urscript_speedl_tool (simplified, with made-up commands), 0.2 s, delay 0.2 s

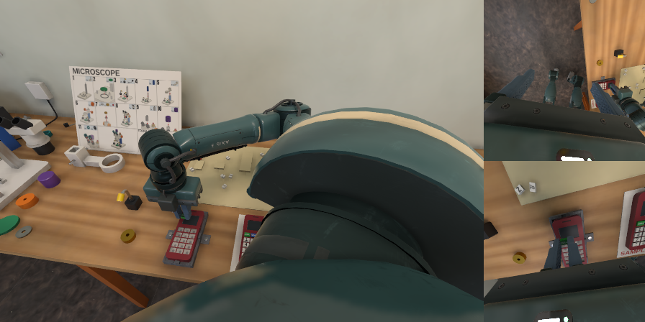R -148 441 278, 0 100 1, 99 0 -12, 13. L -423 167 78, 0 100 0, 55 0 84, 110. Base. Head -57 43. Camera 1287, 0 68 73, 100 0 0

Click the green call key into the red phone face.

right: speedl(in_tool([-0.009, -0.003, 0.009, 0.00, 0.00, 0.00]), a=5)
right: rq_move(235)
left: speedl(in_tool([0.000, 0.000, 0.000, 0.00, 0.00, 0.00]), a=5)
left: rq_move(0)
set_base([0.000, 0.000, 0.00])
set_head([0.00, 0.00])
